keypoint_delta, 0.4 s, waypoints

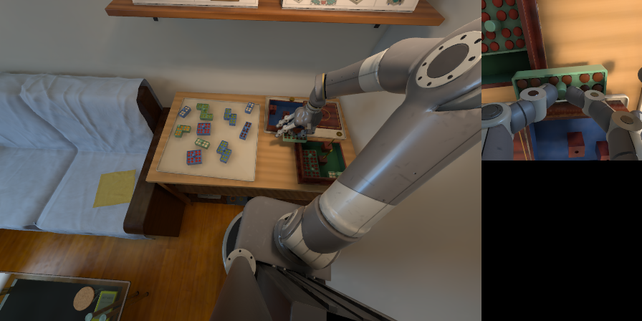R 282 657 484, -5 100 2, -98 -6 21, 7, tips 0 -17 175, 30 94 176, 0 14 177, -30 98 175. Base. Camera 788, 0 89 45, 100 0 0

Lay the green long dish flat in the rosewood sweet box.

R602505475494500502508501498t500520491i500500500m500469483r500500500 B500500500
